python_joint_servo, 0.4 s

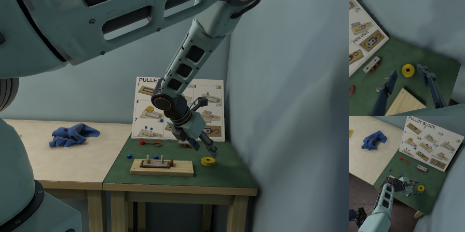R joints 42 61 56 117 -131 50 -69, 639 -21 63, 66 -15 -74, -21 -98 1, 65. Torso joints 411. Base. Camera -37 -305 364, 83 50 -25, 53 -85 4
arm.servo_j([0.733, 1.066, 0.973, 2.041, -2.284, 0.878, -1.211])
arm.gripper.move(0.065)
torso.move(0.411)
base.move(0.000, 0.000, 0.000)

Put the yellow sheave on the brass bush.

arm.servo_j([0.729, 1.074, 0.966, 2.032, -2.290, 0.880, -1.205])
